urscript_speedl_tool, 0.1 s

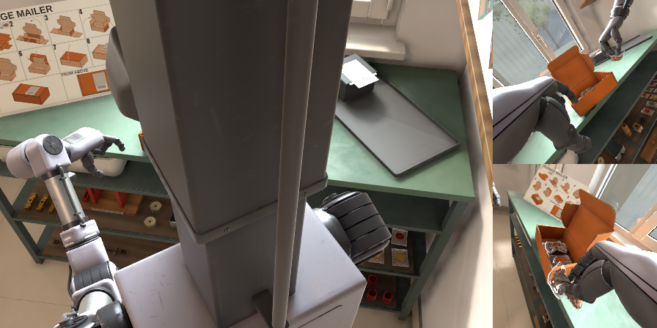R -54 951 895, -22 97 -3, -43 -8 90, 4, tips 15 35 124, 21 53 126, 5 54 125, -11 47 121, -28 48 110. L -364 942 833, 27 93 26, -52 37 -77, 45, tips 15 -5 125, 24 -87 126, 5 -43 74, -11 -40 66, -27 -37 60. Base. Camera 1866, -1 76 65, 100 2 0

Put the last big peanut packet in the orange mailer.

speedl(in_tool([0.087, 0.068, 0.023, 0.13, -0.19, -0.70]), a=5) # right
rq_move(250) # right
set_thumb([0.000, 0.000, 0.000]) # right
set_index([0.000, 0.000, 0.000]) # right
set_middle([0.000, -0.009, 0.011]) # right
set_ring([0.000, 0.000, 0.000]) # right
set_little([0.000, 0.000, 0.000]) # right
speedl(in_tool([0.000, 0.000, 0.000, 0.00, 0.00, 0.00]), a=5) # left
rq_move(135) # left
set_thumb([0.000, 0.000, 0.000]) # left
set_index([0.000, 0.000, 0.000]) # left
set_middle([0.000, 0.000, 0.000]) # left
set_ring([0.000, 0.000, 0.000]) # left
set_little([0.000, 0.000, 0.000]) # left
set_base([0.000, 0.000, 0.00])
